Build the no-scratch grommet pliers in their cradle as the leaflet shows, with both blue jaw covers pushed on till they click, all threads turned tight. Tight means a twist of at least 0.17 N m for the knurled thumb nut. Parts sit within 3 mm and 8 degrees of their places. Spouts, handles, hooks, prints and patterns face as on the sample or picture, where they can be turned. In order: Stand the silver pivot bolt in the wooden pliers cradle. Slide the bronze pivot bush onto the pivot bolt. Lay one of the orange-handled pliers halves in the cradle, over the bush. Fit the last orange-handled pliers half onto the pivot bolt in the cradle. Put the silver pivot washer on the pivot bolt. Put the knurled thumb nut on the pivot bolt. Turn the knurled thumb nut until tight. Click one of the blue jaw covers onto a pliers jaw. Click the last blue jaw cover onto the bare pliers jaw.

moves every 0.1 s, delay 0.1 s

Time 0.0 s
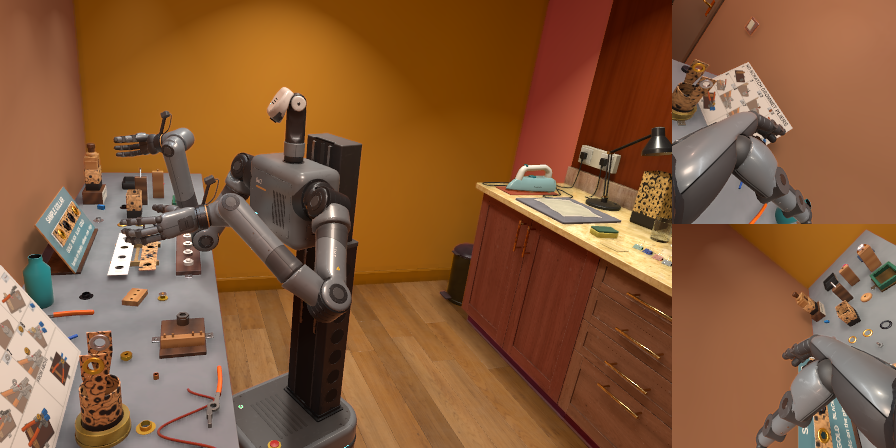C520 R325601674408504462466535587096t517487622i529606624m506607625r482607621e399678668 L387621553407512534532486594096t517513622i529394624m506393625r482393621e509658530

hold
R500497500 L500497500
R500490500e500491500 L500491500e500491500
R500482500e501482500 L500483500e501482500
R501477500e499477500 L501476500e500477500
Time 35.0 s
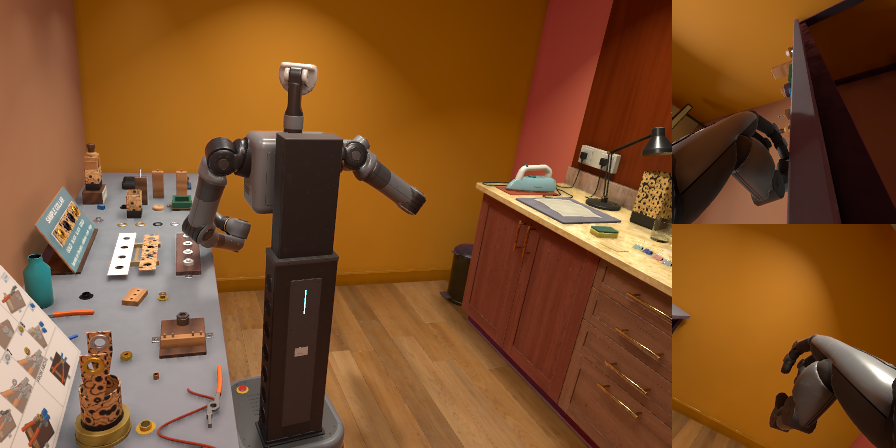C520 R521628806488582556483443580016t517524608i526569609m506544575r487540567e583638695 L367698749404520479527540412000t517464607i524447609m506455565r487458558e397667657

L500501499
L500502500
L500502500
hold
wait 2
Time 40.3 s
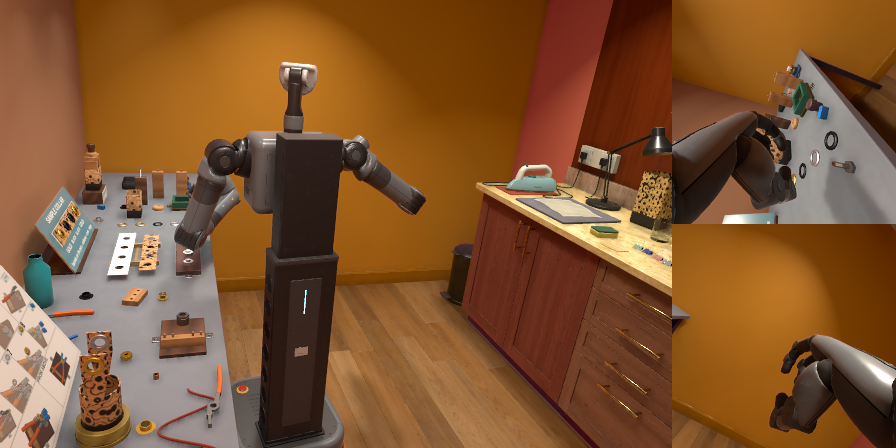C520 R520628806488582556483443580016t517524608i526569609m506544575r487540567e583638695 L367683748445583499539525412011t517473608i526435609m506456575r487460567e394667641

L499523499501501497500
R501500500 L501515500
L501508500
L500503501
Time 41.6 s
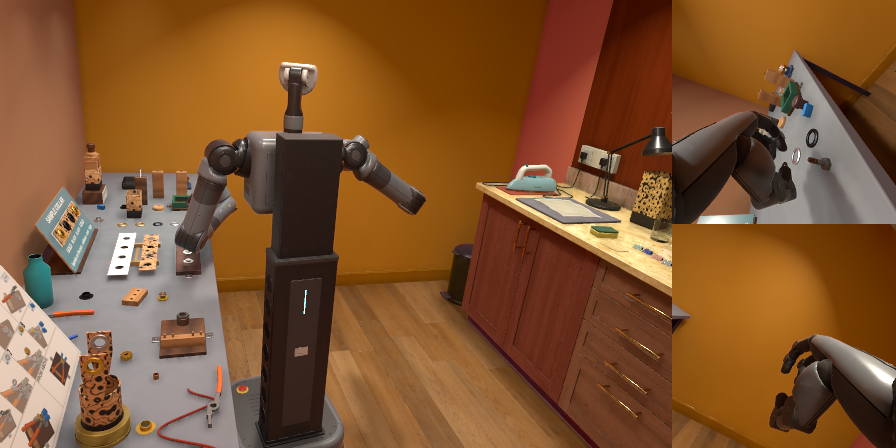C520 R520628806488582556483443580016t517524608i526569609m506544575r487540567e583638695 L367691748447585500539525412011t517473608i526435609m506456575r487460567e395668639

L505513505e500500504
L505515505
L503515503
L501513501
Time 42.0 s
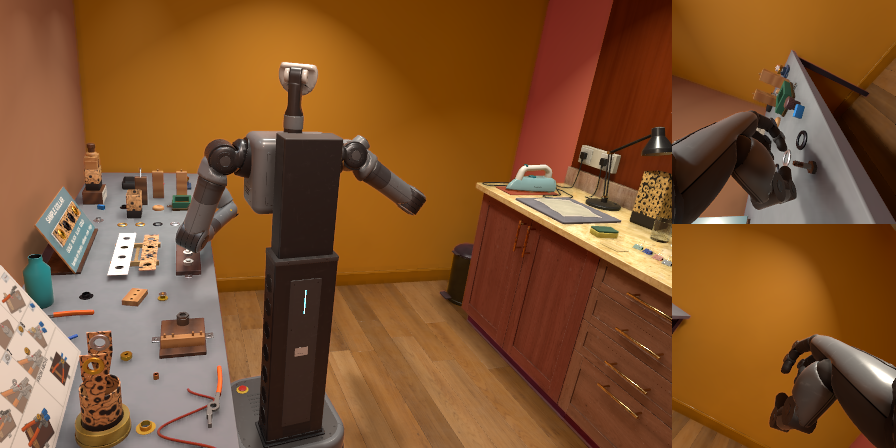C520 R520628806488582556483443580016t517524608i526569609m506544575r487540567e583638695 L369697751447585500539525412011t517473608i526435609m506456575r487460567e396668640

L500512499
L500511499
L500507500
hold
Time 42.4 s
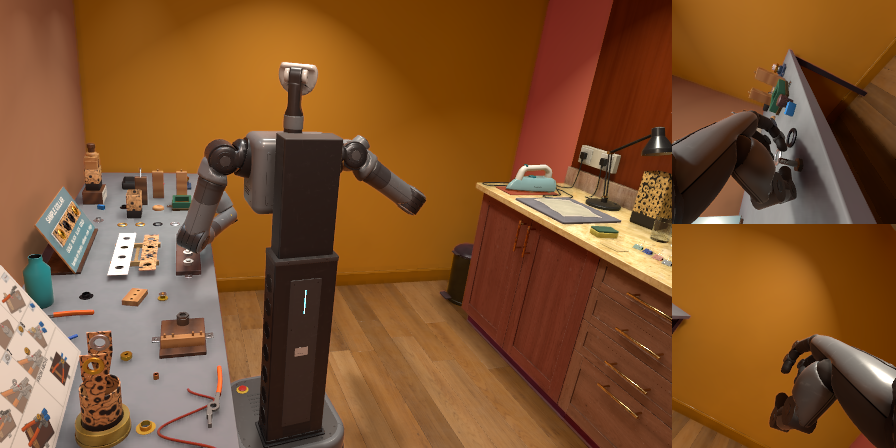C520 R520628806488582556483443580016t517524608i526569609m506544575r487540567e583638695 L369701750447585500539525412011t517473608i526435609m506456575r487460567e396668640

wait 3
Lt500497500i500502500
Lt500495500i499505500
hold
Li499505500
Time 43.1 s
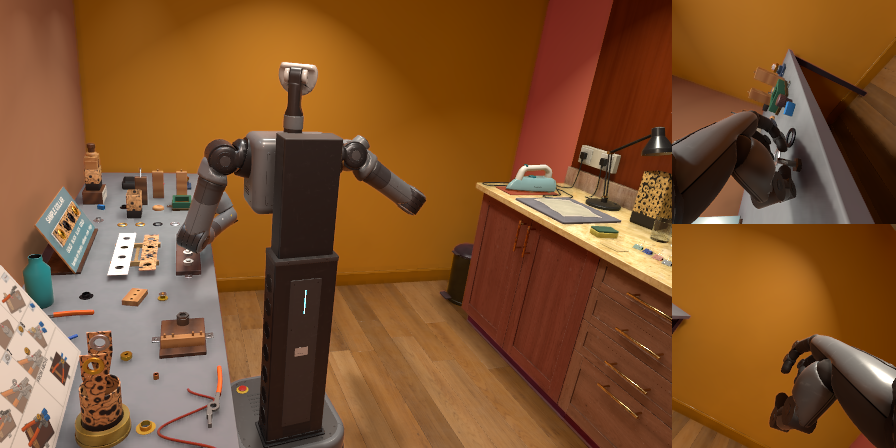C520 R520628806488582556483443580016t517524608i526569609m506544575r487540567e583638695 L369701750447585500539525412006t517469608i525438609m506456575r487460567e396668640

Li499505500
Lt500499500i499505500
Lt500498500i499505500
Lt500497500i499505500
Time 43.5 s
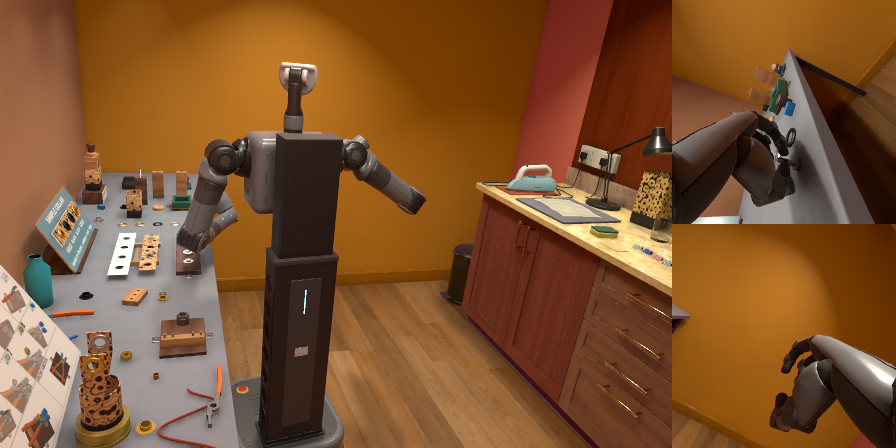C520 R520628806488582556483443580016t517524608i526569609m506544575r487540567e583638695 L369701750447585500539525412001t517467608i525444609m506456575r487460567e396668640

Lt500496500i499505500
Lt500500499i500501500
Lt501498498i500502498m500500499r500500499
Lt501497498i500503497m500500497r500500497
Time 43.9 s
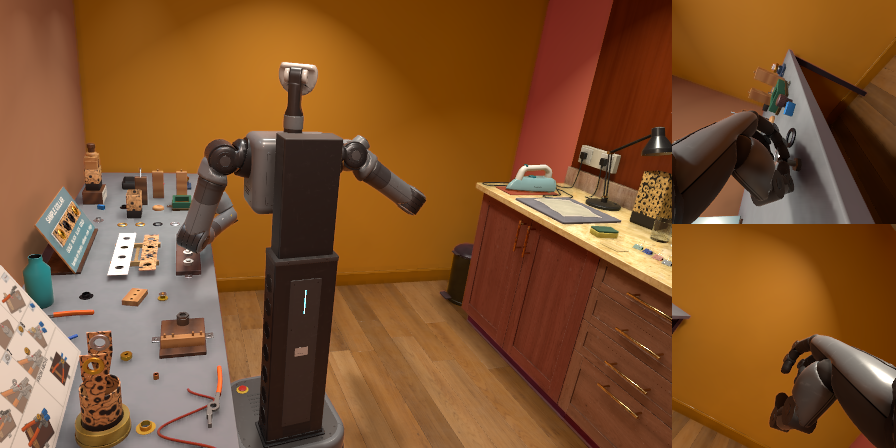C520 R520628806488582556483443580016t517524608i526569609m506544575r487540567e583638695 L369701750447585500539525412000t517466608i524447610m506456575r487460567e396668640

hold
Lt501495499i500503499m500500497r500500497
Lm500500497r500500497
Lm500500497r500500497
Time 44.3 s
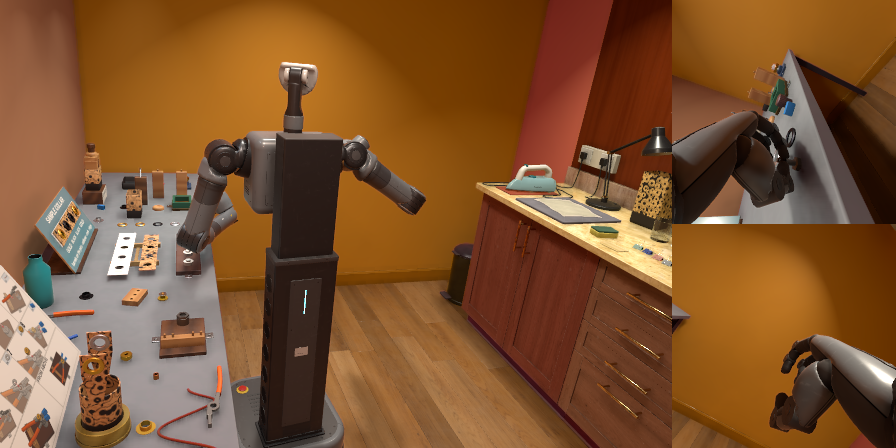C520 R520628806488582556483443580016t517524608i526569609m506544575r487540567e583638695 L369701750447585500539525412000t517466607i524447608m506456572r487460564e396668640

Lt501497498m500500497r500500497
L500499500t501498499i500502499m500500497r500499498
L500497500m500500499
L500493500r500499500
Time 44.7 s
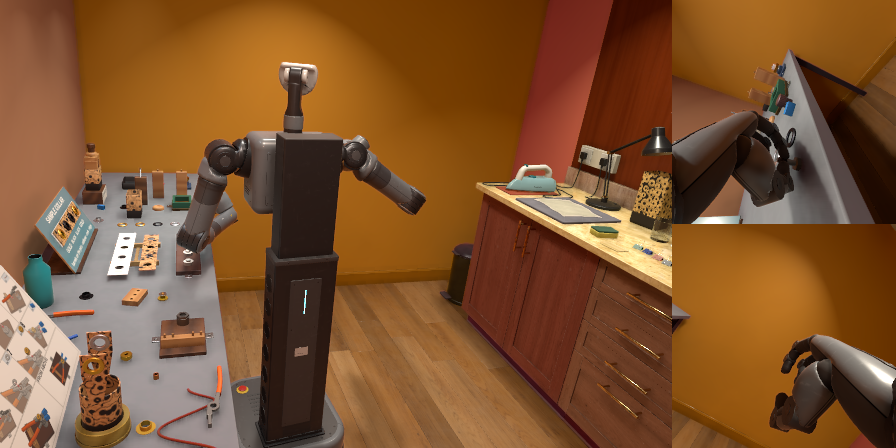C520 R520628806488582556483443580016t517524608i526569609m506544575r487540567e583638695 L369701750447585500539525412000t517465608i524447609m506456567r487459560e396668640

L500489500m500500501r500500501
L500485500
L500479499
L500473498
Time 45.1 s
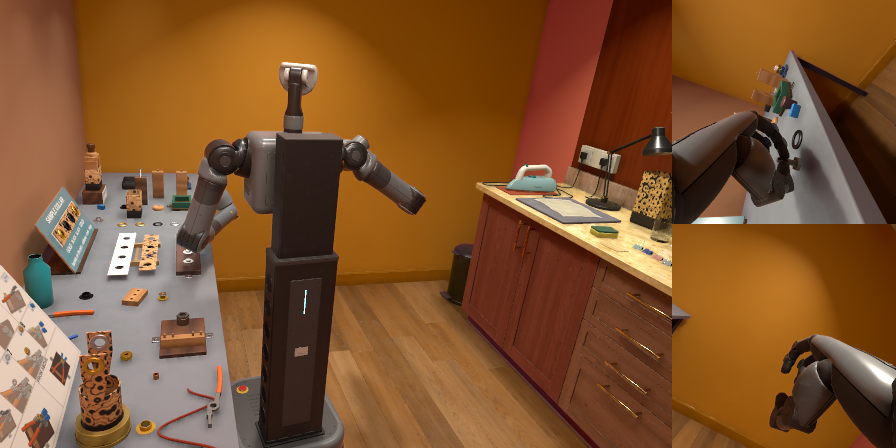C520 R520628806488582556483443580016t517524608i526569609m506544575r487540567e583638695 L369695750447585501539525412000t517466608i524447609m506456568r487459561e396668640

L499465494499501500500e494498500
L498461487499502500500e491497494
L497470475498505500500
L497484465497507500500
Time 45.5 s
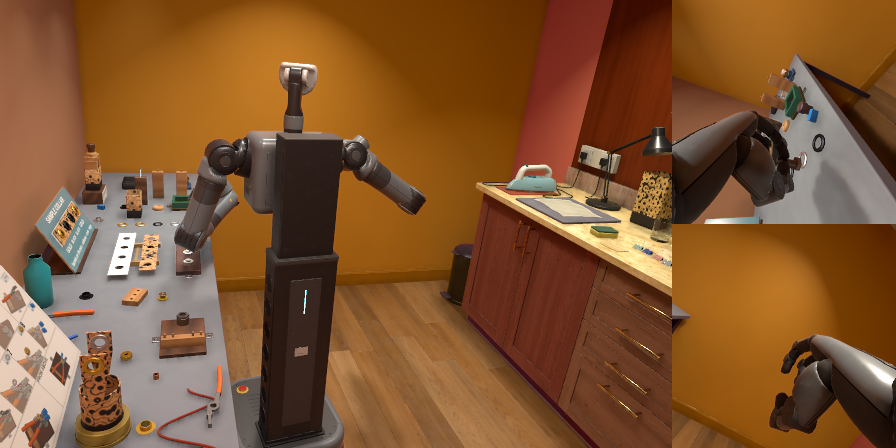C520 R520628807488582556483443580016t517524608i526569609m506544575r487540567e583638695 L368681746447585501537525410000t517466608i524447609m506456568r487459561e393667636

L497492466498506500500t500497499i500503499
L498497474499505500500
L499500487499503500500t501496498i500504498m500500499r500499499
R501501501
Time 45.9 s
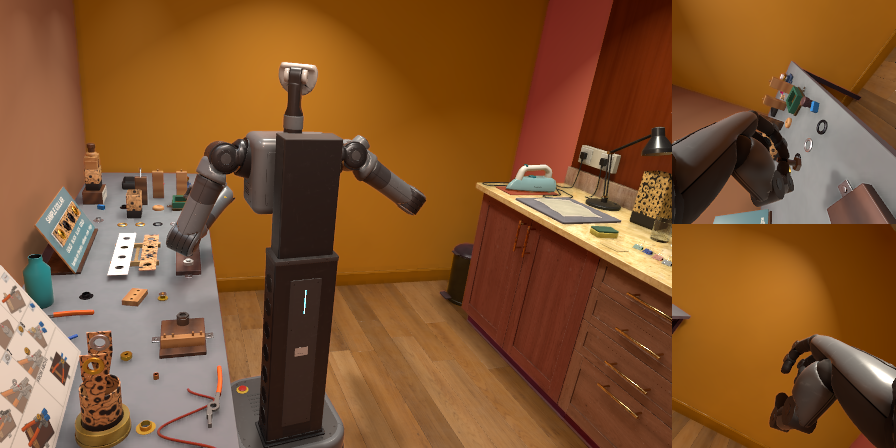C520 R520628806488582556483443580016t517524608i526569609m506544575r487540567e583638695 L368678733447585504529522407000t517466608i524447609m506456568r487459561e392664623

hold
Lm500500499r500500499
L500500499
R499499499 B495500505
